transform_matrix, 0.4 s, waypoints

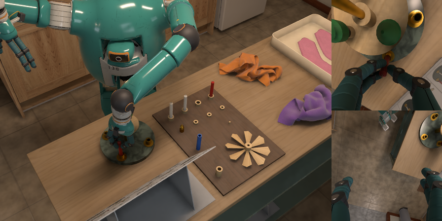R 351 -344 370, 0 0 -100, 64 77 0, 126, tips 0 -75 146, 12 74 147, -12 74 147. L 539 -30 101, -5 -11 -99, 53 84 -12, 0, tips 0 8 145, 12 -8 147, -12 -10 146. Base. Camera 1303 39 1115, -66 8 -74, 12 99 0
right matrix: -0.765 0.643 0.001 0.351 0.643 0.765 0.004 -0.344 0.002 0.004 -1.000 0.370; gripper: 0.126; thumb: 0.000 -0.075 0.146; index: 0.012 0.074 0.147; middle: -0.012 0.074 0.147
left matrix: -0.846 0.530 -0.049 0.539 0.532 0.839 -0.109 -0.030 -0.017 -0.119 -0.993 0.101; gripper: 0.000; thumb: 0.000 0.008 0.145; index: 0.012 -0.008 0.147; middle: -0.012 -0.010 0.146
base: 0.000 0.000 0.000

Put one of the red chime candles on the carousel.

right matrix: -0.765 0.643 0.001 0.351 0.643 0.765 0.004 -0.343 0.002 0.003 -1.000 0.370
left matrix: -0.846 0.530 -0.050 0.540 0.532 0.840 -0.109 -0.029 -0.016 -0.118 -0.993 0.100; gripper: 0.020; thumb: 0.000 0.020 0.145; index: 0.012 -0.020 0.146; middle: -0.012 -0.020 0.146
